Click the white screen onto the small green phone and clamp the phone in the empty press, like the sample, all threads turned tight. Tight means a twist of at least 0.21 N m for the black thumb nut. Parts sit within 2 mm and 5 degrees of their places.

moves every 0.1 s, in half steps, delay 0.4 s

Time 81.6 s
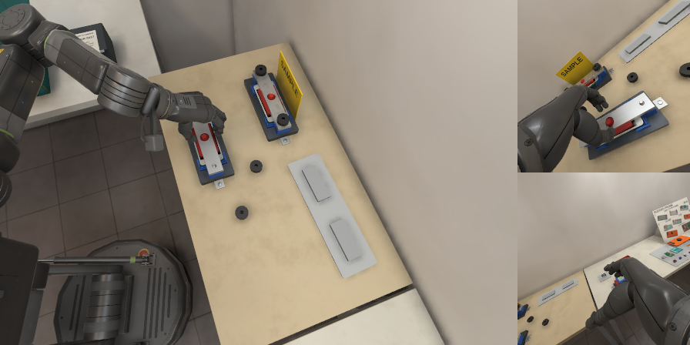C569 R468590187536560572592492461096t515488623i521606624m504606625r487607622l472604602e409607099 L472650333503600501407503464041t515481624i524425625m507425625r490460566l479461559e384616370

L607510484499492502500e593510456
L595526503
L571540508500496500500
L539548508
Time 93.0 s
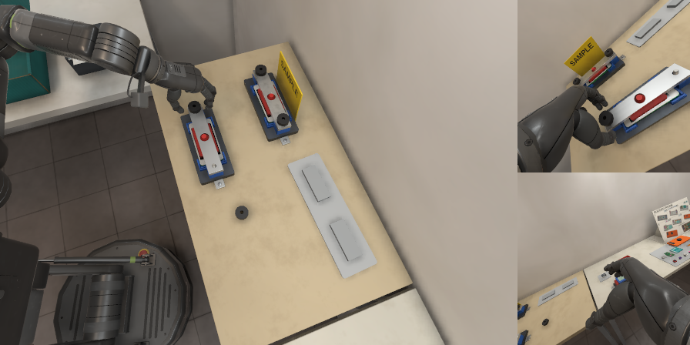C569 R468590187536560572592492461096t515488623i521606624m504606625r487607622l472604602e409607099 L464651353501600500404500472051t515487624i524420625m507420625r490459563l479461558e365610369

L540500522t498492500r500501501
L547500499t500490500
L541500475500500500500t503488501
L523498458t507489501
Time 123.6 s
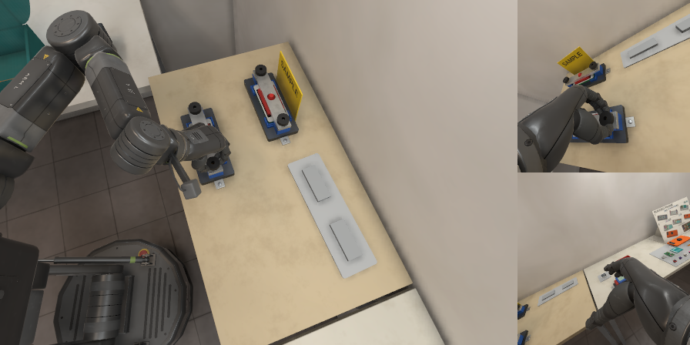C569 R468590187535560572592493461096t515488623i521606624m504606625r487607622l472604602e409607099 L478651315500600500422500437021t515473624i525437625m506435625r490457557l478458552e413613363

L496500503498526499500t497488497i504509498m499507497
Lt496500500i501500500m495500500
L497500501t496501500i499499500m495499500
Li499498500m497498500
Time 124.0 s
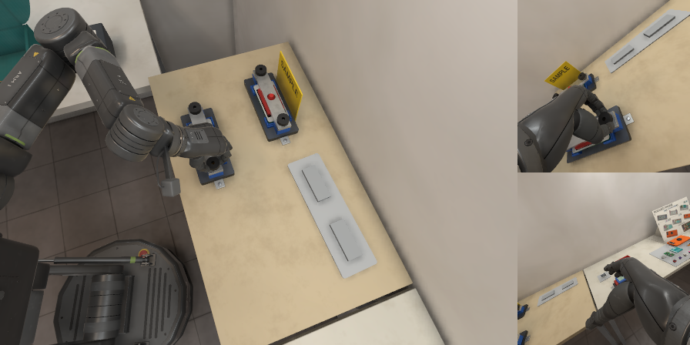C569 R468590187535560572592493461096t515488623i521606624m504606625r487607622l472604602e409607099 L478651314500600501408501461020t520472624i516436625m504437625r490457556l479458551e406614366

Lt497501499i500498499m498498499
Lt497506500i500495500m500494500r500501502l500501501
Lt497512500i502487500m502488500r500501504l500502505
Lt497513500i504486500m503488500l500501504
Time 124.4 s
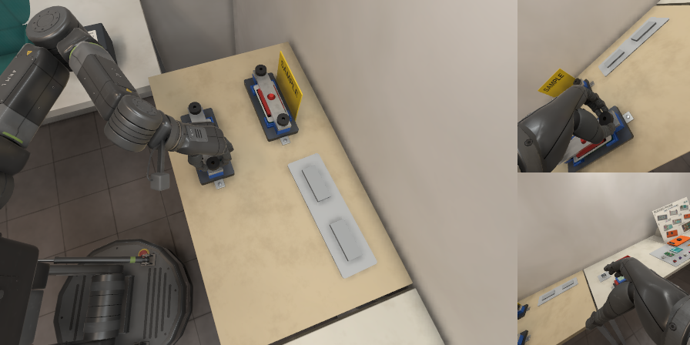C569 R468590187535560572592493461096t515488623i521606624m504606625r487607622l472604602e409607099 L478651314501600500404501472024t519474624i519433625m500435625r490457556l479459551e403614367

Lt499507500i504492500m503491500r500501506l500501503
Li502499500m504496500l500500502
Lt500499500i501502500r500501505
L502498501m503500500r500500502l500500502
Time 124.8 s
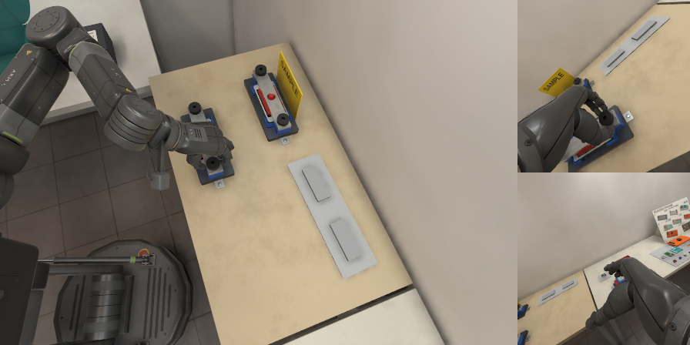C569 R468590187535560572592493461096t515488623i521606624m504606625r487607622l472604602e409607099 L478651315501600500404501472041t516482624i520424625m501427625r490459559l478460554e402615367

L514500503r500500502
L525502509m501500500l500500502
L526502524
L519500536
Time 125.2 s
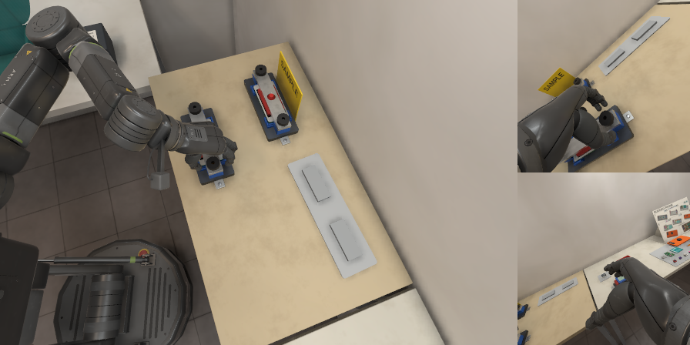C569 R468590187535560572592493461096t515488623i521606624m504606625r487607622l472604602e409607099 L478651315501600500404501472051t515486624i523420625m505421625r490460565l478460556e402614367

L526498535500500500500l501500501
L537498523t499493500l501501501
L544498499t501490500
L540498477t503489500e543490485
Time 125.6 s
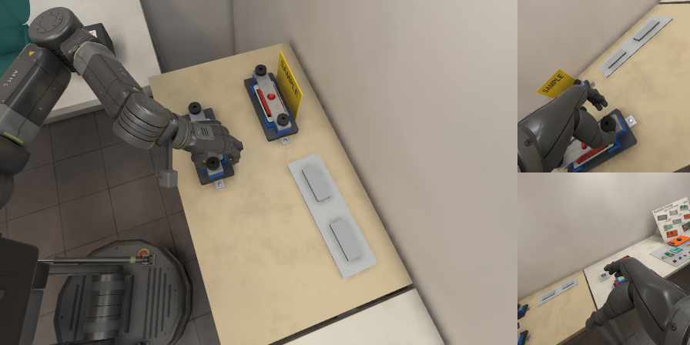C569 R468590187535560572592493461096t515488623i521606624m504606625r487607622l472604602e409607099 L481652316500600500404500472053t515489624i523421625m506421625r490460566l478460558e404615367

L522498460t507490500e540492486
L501498450t510494501e532494488
L476500457t510501501
L459500475t507506501
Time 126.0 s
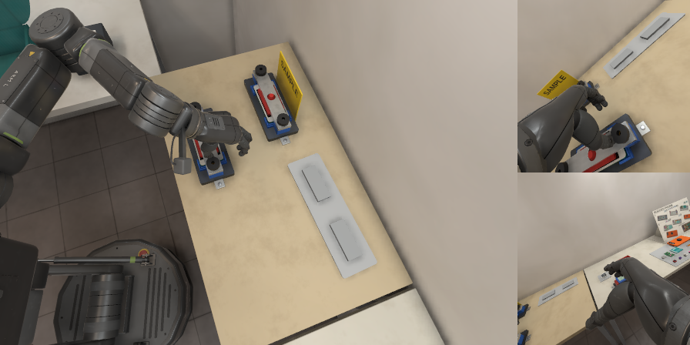C569 R468590187536560572592492461096t515488623i521606624m504606625r487607622l472604602e409607099 L487652321500600500404500472055t509491624i523421625m506421625r490460566l479461559e405615367

L453500501t504509501
L460500523t500508501
L477500537t496508501
L497500546t492507500
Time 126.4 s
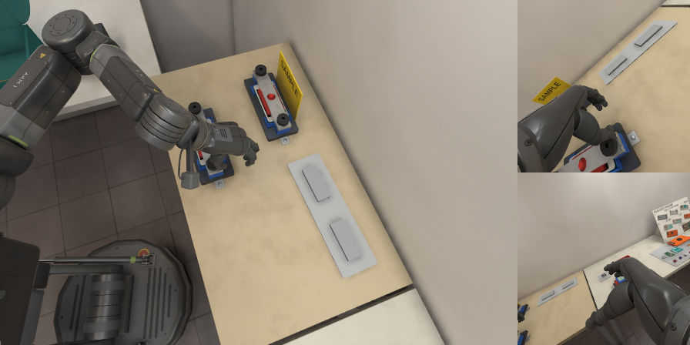C569 R469590187535560572592493461096t515488623i521606624m504606625r487607622l472604602e409607099 L488652313500600500404500472040t518476624i523421625m506421625r490460566l479461559e410614365

L520500541t491502500
L539500529t490496500
L545498502t492490500
L542498478t497487500
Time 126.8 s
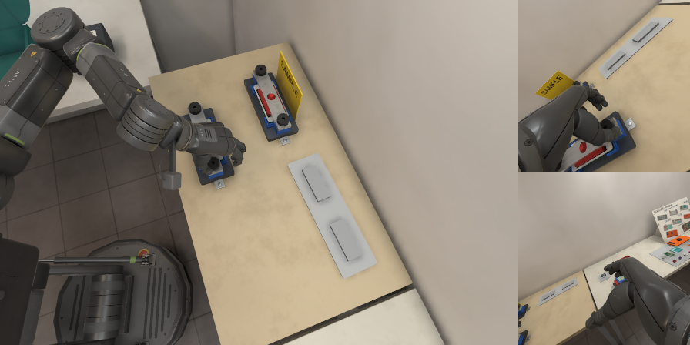C569 R468590187535560572592493461096t515488623i521606624m504606625r487607622l472604602e409607099 L482652316500600500404500472051t525487625i523421625m506421625r490460566l479461559e404614367

L523498460t503487500
L502498451t509489500
L477500455t512496501
L459502470t512505502
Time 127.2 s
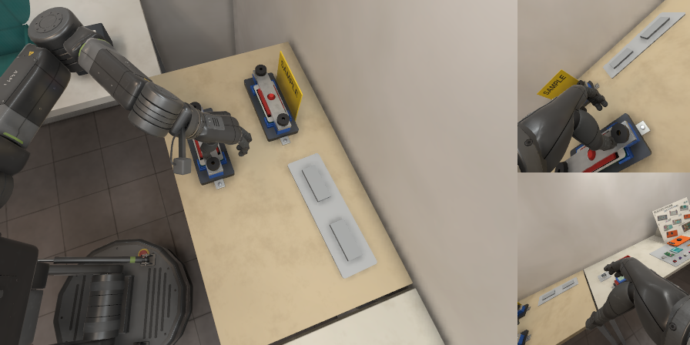C569 R468590187535560572592492461096t515488623i521606624m504606625r487607622l472604602e409607099 L487652321500600500404500472060t509495624i523421625m506421625r490460566l479461559e405615367

L454502497t509511502
L458502522t504514502
L475500541t499514501
L496500548t494512501
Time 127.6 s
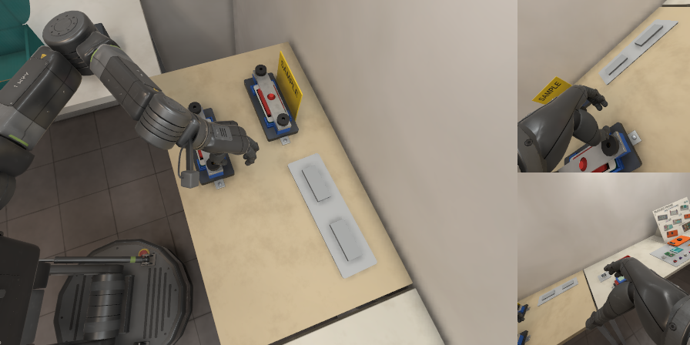C569 R469590187535560572592493461096t515488623i521606624m504606625r487607622l472604602e409607099 L489652314500600500404500472037t510472622i523421625m506421625r490460566l479461559e411615365

L520500541t492506500e486494504
L538500526t491499500
L545500502t491492500
L543500481t495486500
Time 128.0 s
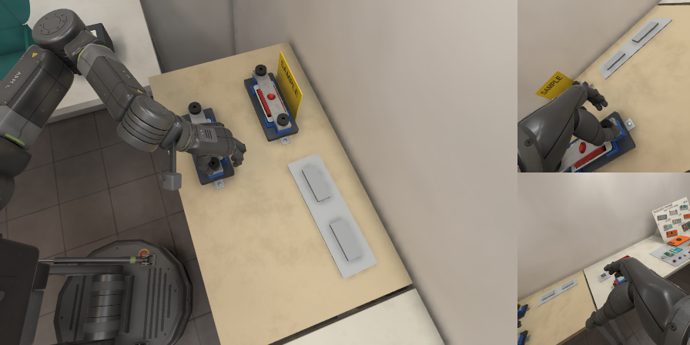C569 R468590186536560572592493461096t515488623i521606624m504606625r487607622l472604602e409607099 L482652315500600500404500472050t526485624i523421625m506421625r490460566l479461559e405615367

L526500462t502484500
L507498451t509484501
L481498453t515490501
L461500467t516500502
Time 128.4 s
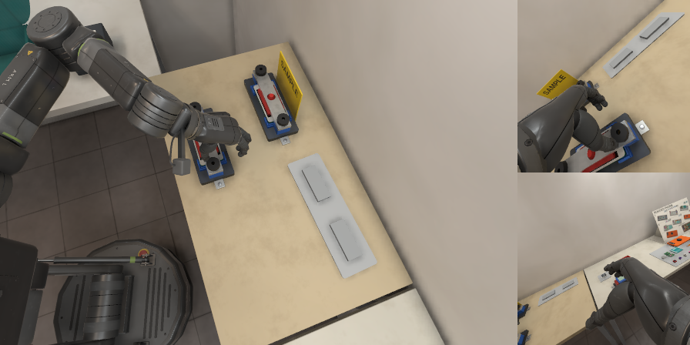C569 R468590187536560572592492461096t515488623i521606624m504606625r487607622l472604602e409607099 L487652321500600500404500472063t507499623i523421625m506421625r490460566l479461559e406614366

L451502493t514509502
L455504519t507513502
L475502541t501515502
L496502548t496514501
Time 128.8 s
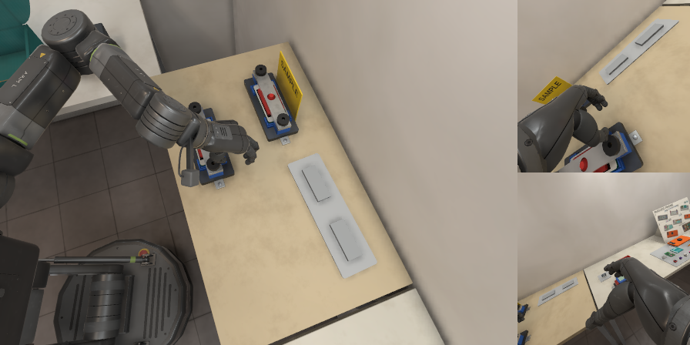C569 R469590187535560572592493461096t515488623i521606624m504606625r487607622l472604602e409607099 L489652315500600500404500473037t507473622i523421625m506421625r490460566l479461559e410614365

L520502543t494509501
L539502529t492501500
L545500505t491492501
L544500483t490484501
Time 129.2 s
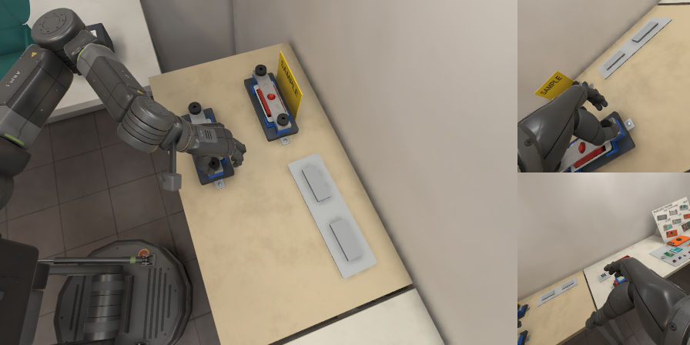C569 R468590186536560572592493461096t515488623i521606624m504606625r487607622l472604602e408607099 L482652315500600500404500472046t528482624i523421625m506421625r490460566l479461559e405615367

L533500466t495478500e543496485
L515500453t505476500e535492487
L489498455t516476501
L466498463t523484502
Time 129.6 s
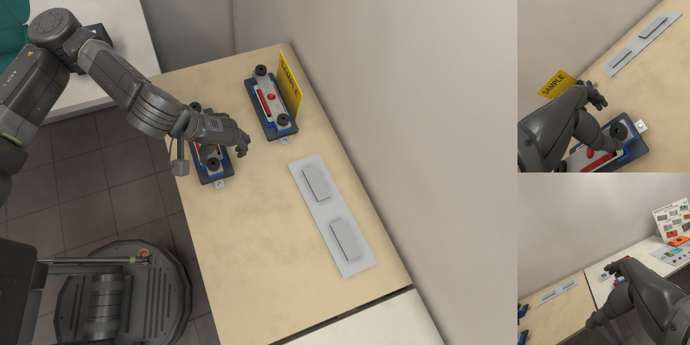C569 R467590187536560572592492461096t515488623i521606624m504606625r487607622l472604602e409607099 L486652321499600500404499472068t512504624i523421625m506421625r490460566l479461559e406615366

L455502486t522499502
L455504511t515511503
L469504519t507516503
Lt499521504
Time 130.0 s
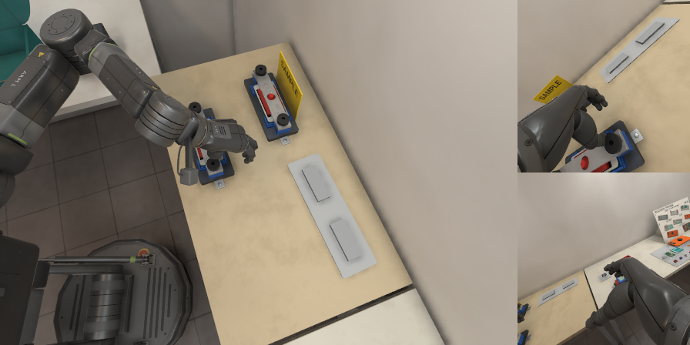C569 R469590188535560572592493461096t515488623i521606624m504606625r487607622l472604602e409607099 L488652315500600500404500473034t503470620i523421625m506421625r490460566l479461559e410614365

Lt496523504
Lt494519502
Lt493513501
Lt490502500
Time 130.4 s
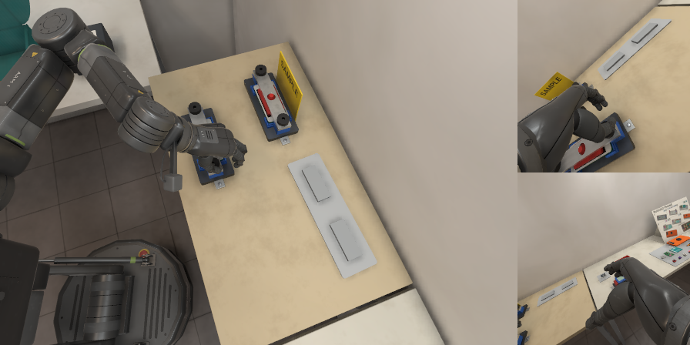C569 R468590186536560572592493461096t515488623i521606624m504606625r487607622l472604602e408607099 L483652314501600500404501472032t528467621i523421625m506421625r490460566l479461559e405614366

Lt492495500
Lt494493500
Lt498495500
Lt499495500
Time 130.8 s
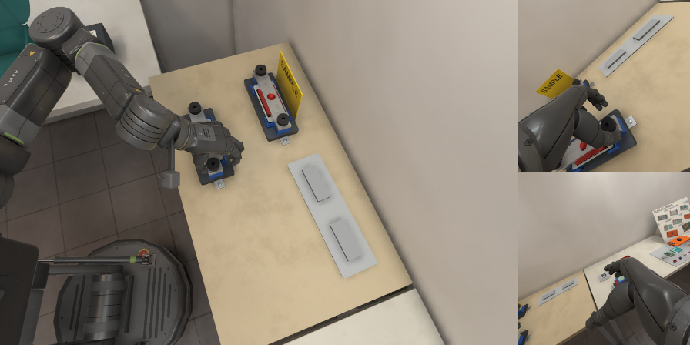C569 R468590187535560572592493461096t515488623i521606624m504606625r487607622l472604602e409607099 L482653316500600500404500472057t522493625i523421625m506421625r490460566l479461559e404615367

L500500504
L504500518t499495499
L511500534t499494499
L526500535
L539500524t498490499
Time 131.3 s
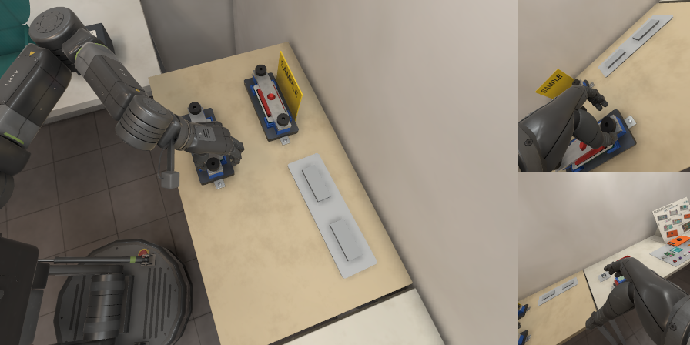C569 R468590187535560572592493461096t515488623i521606624m504606625r487607622l472604602e409607099 L481653315500600500404500472053t516489625i523421625m506421625r490460566l479461559e404615367

L544500499t500488500
L540498477t503489500
L521498459t506492500
L502498451t509494501
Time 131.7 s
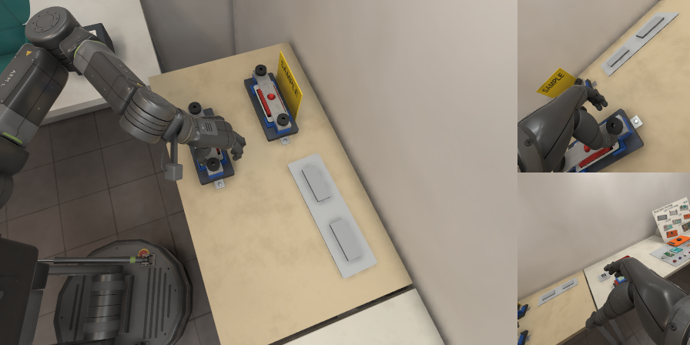C569 R468590187536560572592492461096t515488623i521606624m504606625r487607622l472604602e409607099 L483653320500600500404500472056t514492624i523421625m506421625r490460566l479461559e402615367

L476500457t510501501
L460500473t507506501
L454500500t504508501
L457500520t498506501i500502500m500503500
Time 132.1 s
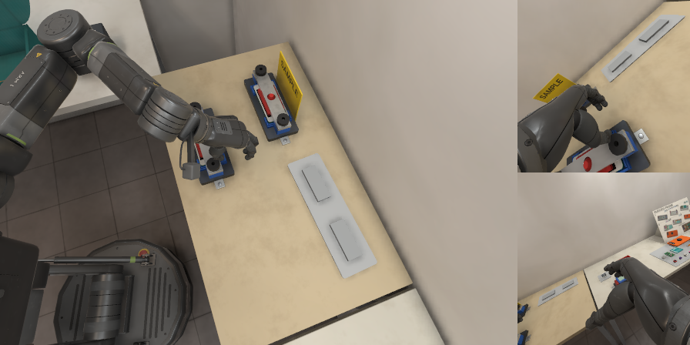C569 R468590187535560572592493461096t515488623i521606624m504606625r487607622l472604602e409607099 L490653317500600500404500472041t510476623i523421625m506421625r490460566l479461559e410615365

L470498520500492500500t495500500i500501500m500501500
L482498513500484500500t492493499i500504500m500504499r500500499l500499499
L484498507502476501500t491487497i500508499m500507498r500500497l501500497e508492498
L484498505502470501500t490507501i500503500m500502500r500500501l500500501e516490495
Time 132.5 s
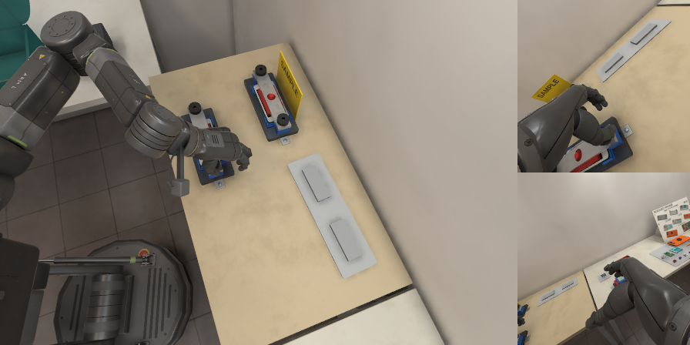C569 R468590187535560572592493461096t515488623i521606624m504606625r487607622l472604602e409607099 L484653313501600500404501472043t523479624i523421625m506421625r490460566l479461559e407615366

L484496505500470500500t488511501r500500501
L485496503499472502500t486515502l500500502
L488496500499478502500t490508500
L492498498500486500500t498500500
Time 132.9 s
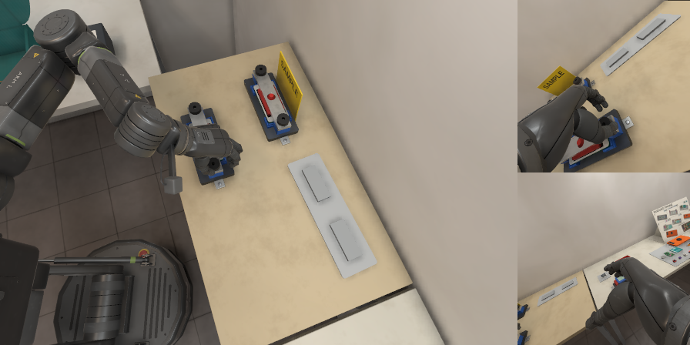C569 R468590186535560572592493461096t515488623i521606624m504606625r487607622l472604602e409607099 L480653314501600500408500461029t526471623i523427625m506427624r490460564l479461558e407614366

L497498498500492500500t502497500
hold
hold
hold
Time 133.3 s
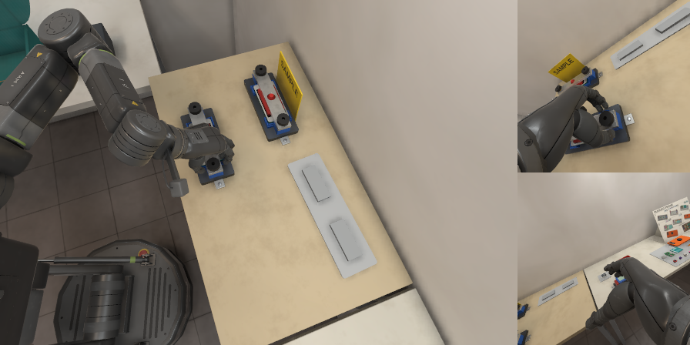C569 R468590187535560572592492461096t515488623i521606624m504606625r487607622l472604602e409607099 L478653315500600500415500447044t513484624i523426625m506425625r490460566l479461560e410614365

hold
hold
hold
L501498498
hold
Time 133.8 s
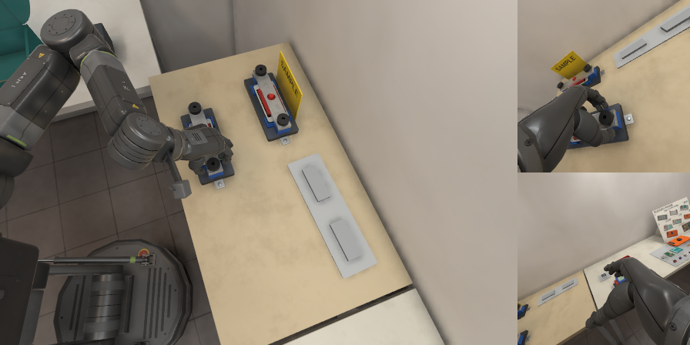C569 R468590187535560572592493461096t515488623i521606624m504606625r487607622l472604602e409607099 L478653314500600500417500444041t515482624i523426625m506425625r490460566l479461560e411614365

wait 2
Lt500497500i500502500m500502500
L499498502t500495500i500504500m500504500
Lm500504500
Lt500495500i500504500m500504500
Lt500496500i500504500m500504500
Lt500496500i500504500m500504500
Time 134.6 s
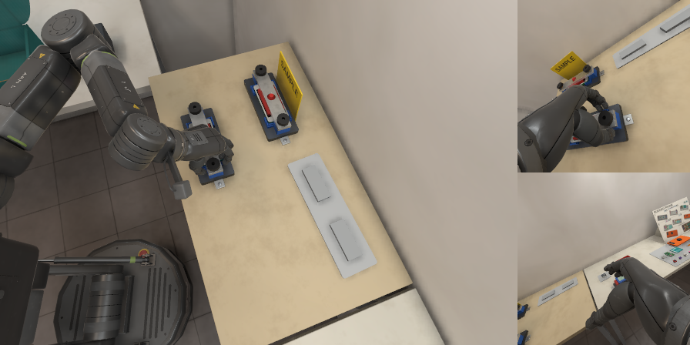C569 R468590187535560572592493461096t515488623i521606624m504606625r487607622l472604602e409607099 L478653314500600500417500444039t515480624i523426625m506426625r490460566l479461560e411614364

Lt500495500i500504500m500504500
Lt500495500i500504500m500504500
L500498500502508501500t500499500i500499500m499500500
L500498500502522501500t501486496i499505499m500506498r500500499l500500499
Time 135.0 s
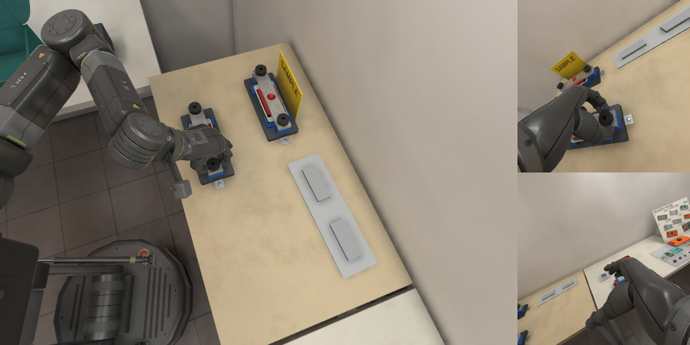C569 R468590187535560572592493461096t515488623i521606624m504606625r487607622l472604602e409607099 L478653314500600500417500444030t515475624i523431625m506430625r490460566l479461560e411614364

L499498502500534500500t503473490i498512496m499512495r500500497l500500497
L499498502499538497500t504464484i498517494m500517492l501500497
L499498502499540497500r500500497
L500496500500540500500t500465485i498517494m500516493r500500497l501499497
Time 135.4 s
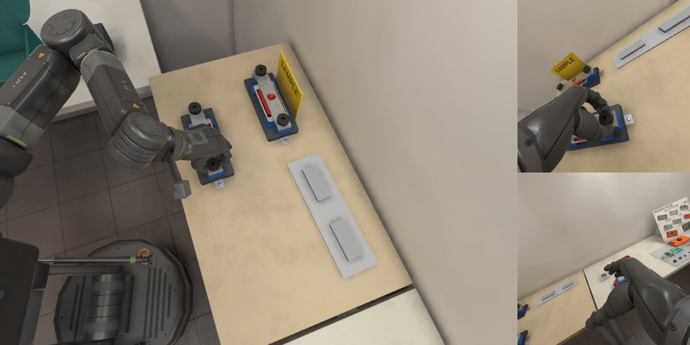C569 R468590187535560572592493461096t515488623i521606624m504606625r487607622l472604602e409607099 L478652314499600500414500449025t515473625i523434625m506433625r490460566l479461560e410614365

L500496500500540500500
L501496498500540500500t497466485i498518494r500500497
L501496498500538500500r500500497l500500498
L501496498500540500500
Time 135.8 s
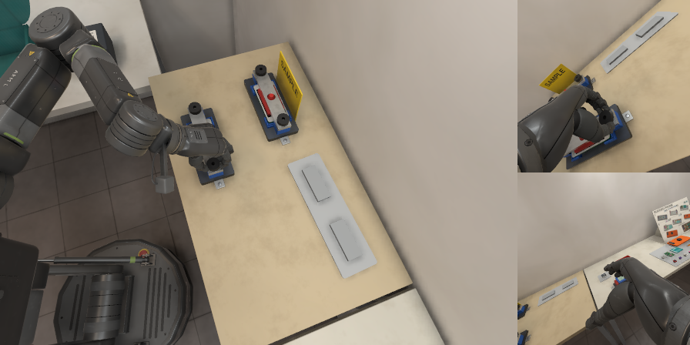C569 R468590187535560572592492461096t515488623i521606624m504606625r487607622l472604602e409607099 L478653315500600500405500469021t520471624i523434625m506434624r490460563l479461557e404615367

L501496498498540499500t496465484i498517494r499499497l500500498
L501496498498540499500
L501496498499534497500
L501496498501526498500t495465485r500499499l500499499
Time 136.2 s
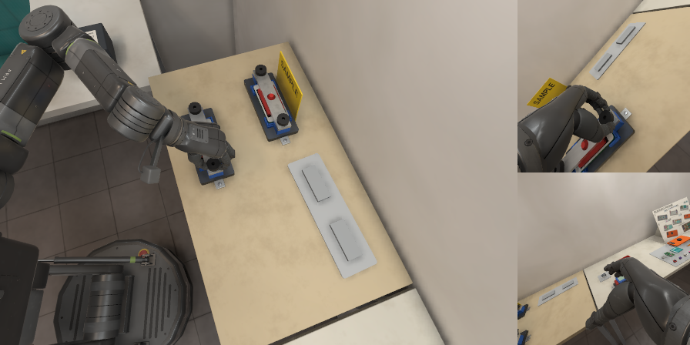C569 R468590187535560572592492461096t515488623i521606624m504606625r487607622l472604602e409607099 L478653315499600501400499498021t520471624i524435625m506435624r491460559l479460553e397615369

L501496498500518500500
L501496498500514500500
L501496498500514500500t494465484m500515494r500498499l500499499
L501496498500516500500
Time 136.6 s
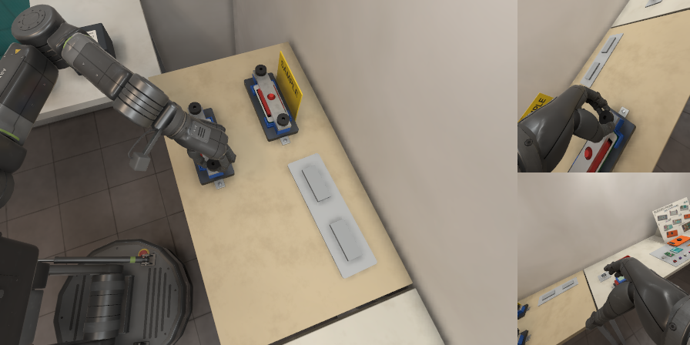C569 R468590187535560572592492461096t515488623i521606624m504606625r487607622l472604602e409607099 L478653315500600500402500518021t520471624i524435625m506435624r490459557l479460552e394615369

L501496498500516500500
L501498498500514500500t493465484
L500498500500500500500
Lt492465484
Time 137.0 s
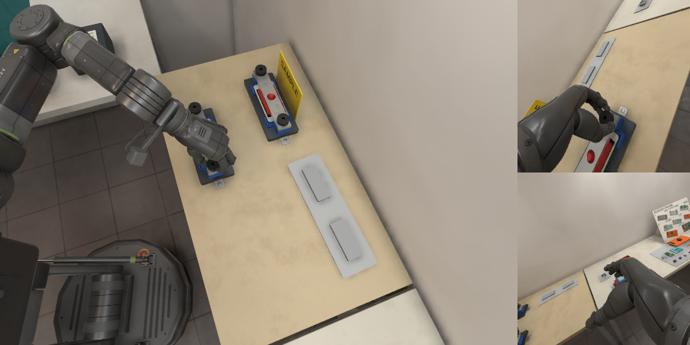C569 R468590187535560572592492461096t515488623i521606624m504606625r487607622l472604602e409607099 L478653315500600500404500528021t520471624i524435625m506435625r490457556l478458551e393616369

hold
hold
Lt491465484i497516495
Lt493466485i497515495m499514494
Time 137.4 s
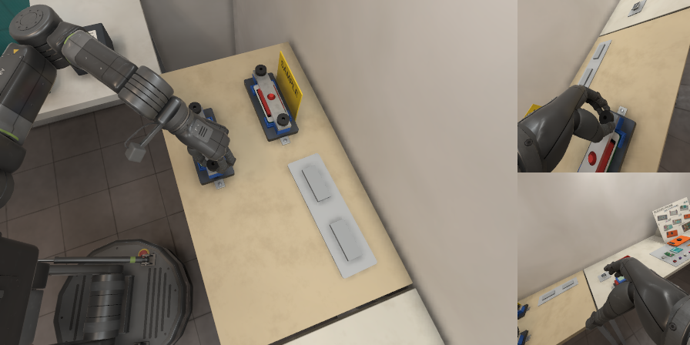C569 R468590187535560572592492461096t515488623i521606624m504606625r487607622l472604602e409607099 L478653315500600500405500530021t520471624i524435625m506435625r490457556l478458551e393616369

Lt494483495i499508498m500507498
Lt501500500i501500500m501500500
Lt500501500i501499500m501499500
Lt500501500i500498500m500498500
Lt498501500i500498500m500498500
Lt499502500i500497500m500497500
Lt496509499i500492500m500492500r500501502l500501501
Lt495509499i499494500m500494500r500502506l501502505
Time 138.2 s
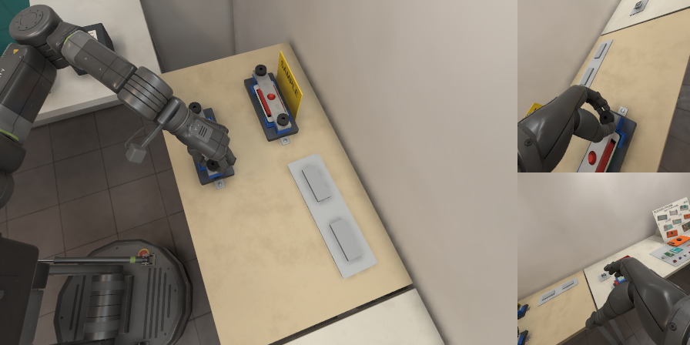C569 R468590187535560572592493461096t515488623i521606624m504606625r487607622l472604602e409607099 L478652315500600500405500530026t521474625i525433625m507433625r490457556l478458551e393616369

Lt496505500r500502504l500502504
Lr500501507l501501506
L498482499t499499500r500501505
L498458499t499499500r500501505l501500504
L505436519499498497500l500500502
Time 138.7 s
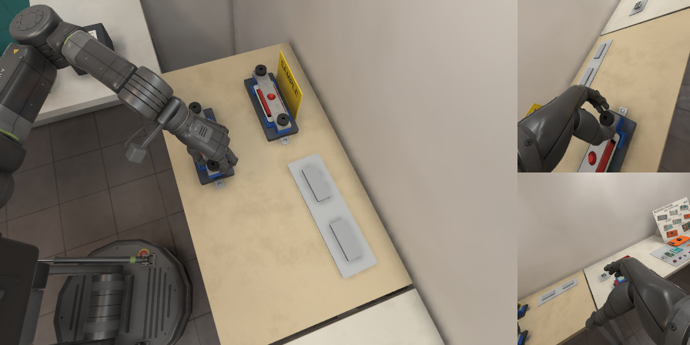C569 R468590187535560572592493461096t515488623i521606624m504606625r487607622l472604602e409607099 L478652315500600500405500530041t517482624i524426625m507426625r490458559l478460553e393616369

L515428547496496495500
L524438580493492492500
L528458601492492489500
L531474613492490489500
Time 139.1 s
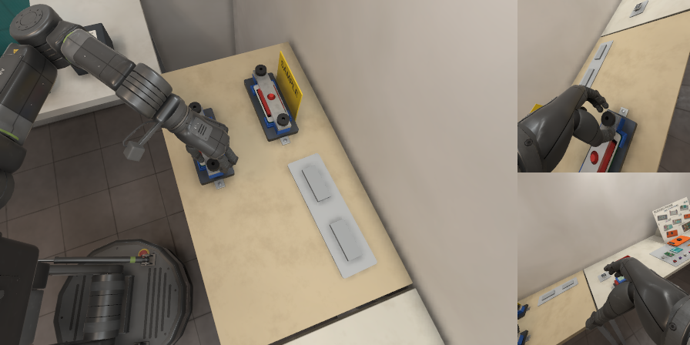C569 R468590187535560572592493461096t515488623i521606624m504606625r487607622l472604602e409607099 L478648315500600500405500530040t515481624i524426625m507426625r490460565l479461559e394615369

L534480615492490489500
L534480615491490488500
L535480614491490488500
L533482613492490489500
